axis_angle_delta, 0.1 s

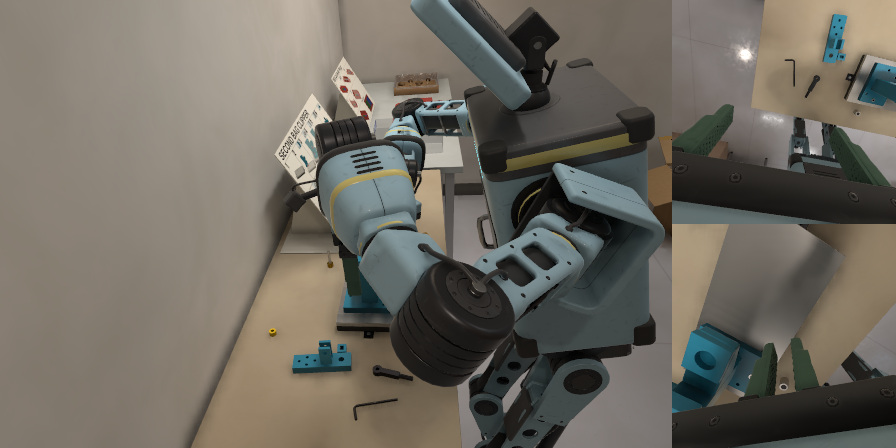R 297 -174 126, 11 0 -99, -74 -67 -8, 18. L 329 259 382, -2 1 -100, -1 -100 -1, 110. Base. Camera 223 896 851, 18 -84 -52, -98 -14 -11

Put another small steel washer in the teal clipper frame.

right position: 0.2 -5.4 -0.4; rotation: 0.07 0.14 -0.99 21.8
left position: 0.0 0.0 0.1; rotation: 0.61 -0.79 0.00 0.1
base: 0.0 0.0 0.0
